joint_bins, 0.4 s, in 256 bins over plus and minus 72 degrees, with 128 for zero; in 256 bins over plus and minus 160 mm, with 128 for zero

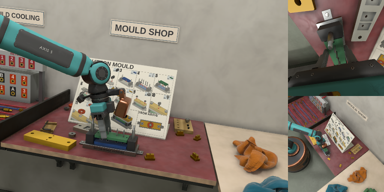R joints 28 -3 114 -11 58 48, 561 -303 62, 9 -23 -97, 94 33 1, 50. Base. Camera -195 -816 444, 87 43 -24, 47 -88 11

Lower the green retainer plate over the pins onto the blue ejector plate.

128 129 129 128 126 128 92 128 128 128
